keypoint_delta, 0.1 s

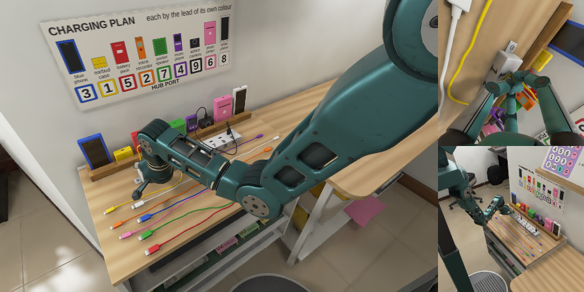R -211 545 502, -43 68 59, -38 -74 56, 11, tips 0 16 139, 11 6 153, -11 7 153. Base. Camera 592, 1 67 74, 100 -1 0

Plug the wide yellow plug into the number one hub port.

R504510494500506500487467520t500502499i463479469m536479470 B500500500
